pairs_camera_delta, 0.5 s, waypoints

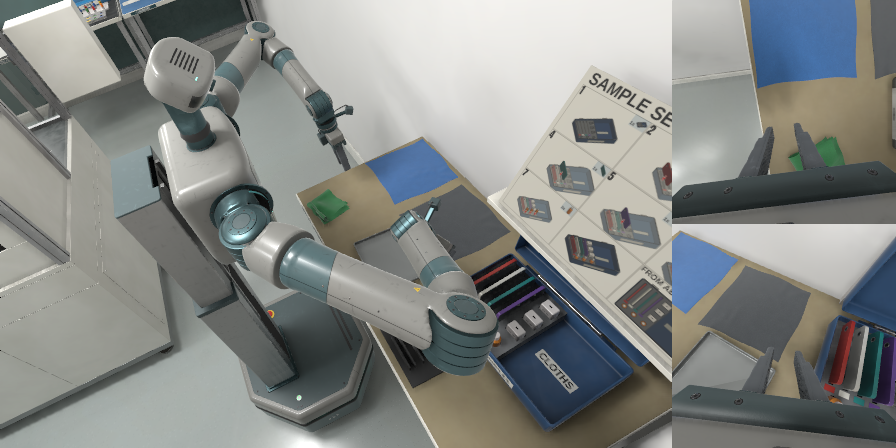R 305 69 1137, 52 22 82, 67 50 -56, 38. L 29 -219 1462, 32 61 72, 39 61 -69, 38. Base. Camera 1078, -18 -62 -77

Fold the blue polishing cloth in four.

R: position x=-78 y=-124 z=+127 rotation rx=+7.3 ry=+15.7 rz=+8.7 | L: position x=+56 y=-31 z=+28 rotation rx=+12.8 ry=+13.4 rz=-15.2 | base forward=+0 left=+0 turn_left=+0.0
